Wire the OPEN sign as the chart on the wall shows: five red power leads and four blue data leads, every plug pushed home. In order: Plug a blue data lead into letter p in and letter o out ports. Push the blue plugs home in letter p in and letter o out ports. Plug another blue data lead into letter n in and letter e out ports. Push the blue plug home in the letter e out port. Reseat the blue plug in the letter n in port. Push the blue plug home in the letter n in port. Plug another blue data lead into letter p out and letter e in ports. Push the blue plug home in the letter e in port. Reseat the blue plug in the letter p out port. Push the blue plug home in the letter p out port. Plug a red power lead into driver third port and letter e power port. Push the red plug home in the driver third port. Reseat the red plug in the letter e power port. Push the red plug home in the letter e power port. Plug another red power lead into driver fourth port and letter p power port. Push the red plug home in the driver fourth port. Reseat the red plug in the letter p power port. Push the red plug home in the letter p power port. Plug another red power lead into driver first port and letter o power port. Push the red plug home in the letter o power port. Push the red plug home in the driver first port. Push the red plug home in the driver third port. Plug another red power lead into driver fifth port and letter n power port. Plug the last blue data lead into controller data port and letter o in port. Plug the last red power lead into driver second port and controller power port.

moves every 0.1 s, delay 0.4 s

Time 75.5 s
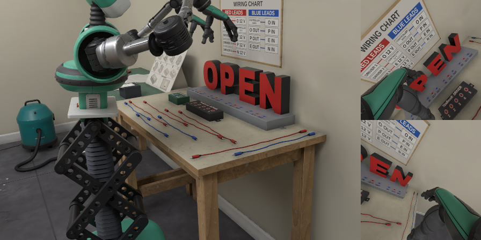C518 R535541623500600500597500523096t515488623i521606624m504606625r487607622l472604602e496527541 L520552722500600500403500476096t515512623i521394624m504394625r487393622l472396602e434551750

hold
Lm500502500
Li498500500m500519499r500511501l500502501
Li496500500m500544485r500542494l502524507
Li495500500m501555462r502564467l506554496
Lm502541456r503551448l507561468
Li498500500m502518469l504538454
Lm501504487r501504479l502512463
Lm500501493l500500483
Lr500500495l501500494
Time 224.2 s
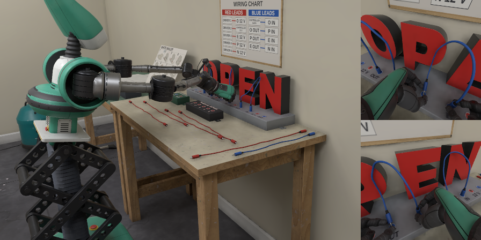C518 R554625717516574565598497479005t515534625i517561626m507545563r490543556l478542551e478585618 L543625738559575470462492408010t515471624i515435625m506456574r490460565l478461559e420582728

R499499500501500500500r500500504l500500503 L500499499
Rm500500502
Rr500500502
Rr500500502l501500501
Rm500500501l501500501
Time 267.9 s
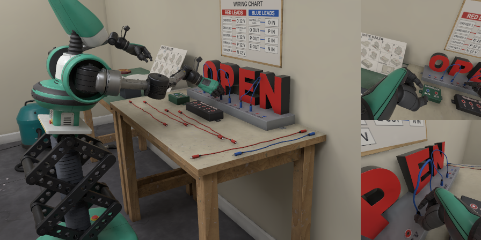C518 R544622734547571553574501433009t515530624i515564626m506543573r490541564l479540558e470590648 L448580778560571463447500415011t515472625i515434626m507457574r490460566l479461559e323569778

R490489488500500500500
R496495495
R499498499
hold
hold
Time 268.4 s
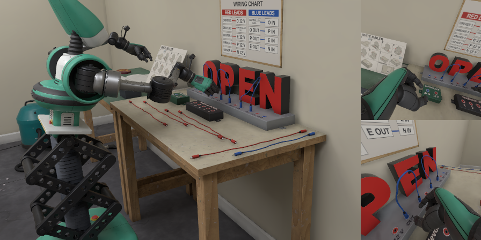C518 R535616723547571553574500433012t515528624i515566626m506544574r490541566l478539559e476590634 L448580778560571463447500415011t515472625i515434626m507457574r490460566l479461559e324570778

hold
R501500491497498500500 L503503495502501502500
R502501482493496501500 L508506490505502505500
R504502473489494501500 L512509485508503508500
R506501468486492501500 L514510482510503509500
R506500465484492502500e505490471 L515510480511504510500e532498510
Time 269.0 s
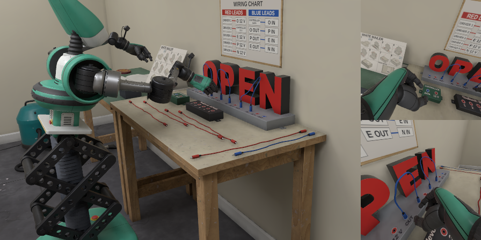C518 R534615723547571552574500433012t515528624i515566626m506544574r490541566l478539559e476590631 L448580778560571463447500415011t515472625i515434626m507457574r490460566l479461559e324570779

R505499465484492502500e504488471 L515509480511504510500e534496509
R505498465485492502500e503489471 L515507481512503509500
R505498465485492502500 L515508481512503510500
R506498465484491502500 L516508480511504510500
R506497465484491502500 L516507480511504510500
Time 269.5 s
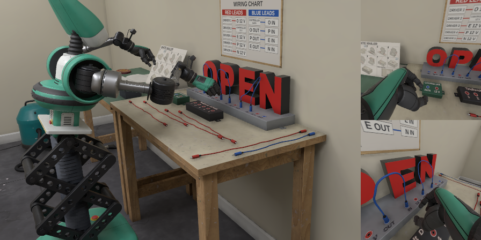C518 R536616708540582541582489443012t515528624i515566626m506544574r490541566l478539559e479588619 L454585770547583471442505419011t515472625i515434626m507457574r490460566l479461559e336570783

R505497465485492502500 L515507480511504510500
R504497465485492502500 L515508480511504510500
R505498465485492502500e496489476 L515508480511503509500e539492494
R505498465485492502500 L515508480512504509500
R505499465484492502500 L515509480512504510500
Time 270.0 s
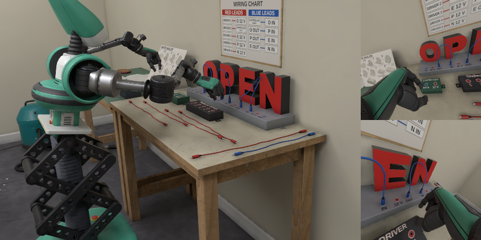C518 R539616688532592521590477462012t515528624i515566626m506544574r490541566l478539559e479583604 L462590761529595488435510425011t515472625i515434626m507457574r490460566l479461559e357568785

R505500465484491502500 L515510480511503510500
R505500465485491502500 L516511479511504509500
R504501465485492501500 L516512479511504509500
R504502465485492501500 L515512479511504510500
R505503464485492502500 L515513480511504510500e534493477
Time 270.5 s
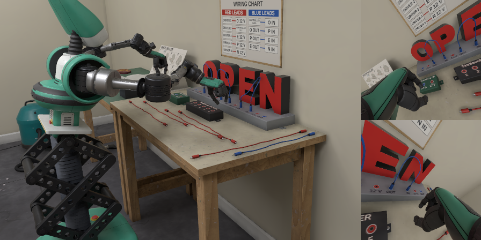C518 R541615668527596499595473484012t515528624i515566626m506544574r490541566l478539559e476578591 L469595750511599508428513432011t515472625i515434626m507457574r490460566l479461559e378565781

R505503463485492502500 L516515480511503509500
R504504463484492502500e489494481 L516516479511503509500
R504506463484491502500 L515517478511504509500
R504508463485491502500 L515519479511504509500
R504512463485492501500 L515522480511504510500
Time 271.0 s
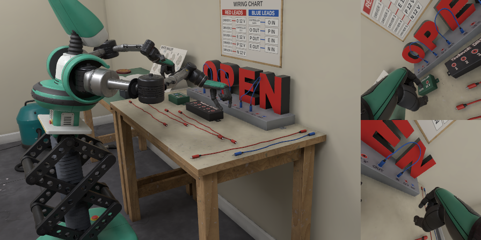C518 R543616645526593473596475510012t515528624i515566626m506544574r490541566l478539559e470576577 L478602739492595530420512441011t515472625i515434626m507457574r490460566l479461559e402562768

R504514464485492501500 L515525479511504510500
R504519465485492502500 L515529480511504509500
R503523468486492502500 L513532482511504508500
R502524477488493501500 L509530487508503507500
R501520486492495500500 L506525492505503504500
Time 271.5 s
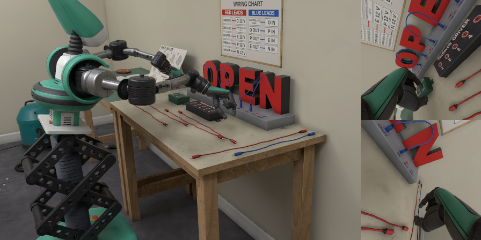C518 R545620626529584454594483529012t515528624i515566626m506544574r490541566l478539559e464575569 L485611729479585548415509448011t515472625i515434626m507457574r490460566l479461559e414563754

R500514493495498500500 L503516496503502502500
R500507497498499500500 L501509498502501501500e501511496
hold
L499501500
hold
